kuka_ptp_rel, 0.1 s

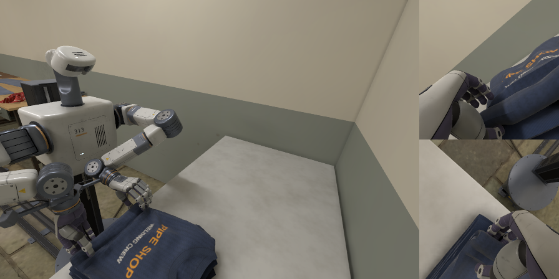R joints 114 67 -113 130 89 -79 -119, 450 -279 91, 72 1 -70, -70 0 -72, 44, tips 15 19 124, 21 75 126, 5 81 125, -13 76 122, -28 78 109. L joints 98 -8 -117 120 26 -115 130, 451 -85 87, 64 1 -77, -77 -1 -64, 45, tips 16 -16 124, 21 -76 126, 4 -76 125, -13 -76 122, -27 -78 109. Torso joints 582. Base. Camera 857 -455 615, -35 83 -42, 90 42 8

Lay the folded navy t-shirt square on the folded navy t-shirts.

R: PTP_REL {A1 -0.14, A2 -0.19, A3 -0.04, A4 -0.08, A5 -0.12, A6 0.14, A7 0.12}
R: GRIP(52.9)
R: SET_middle({middle_x -0.6, middle_y -1.6, middle_z 0.1})
L: PTP_REL {A1 -0.42, A2 0.17, A3 0.13, A4 -0.14, A5 -0.49, A6 -0.06, A7 -0.44}
L: GRIP(60.8)
L: SET_thumb({thumb_x 0.1, thumb_y 1.1, thumb_z 0.0})
SET_torso({t1 1.5})
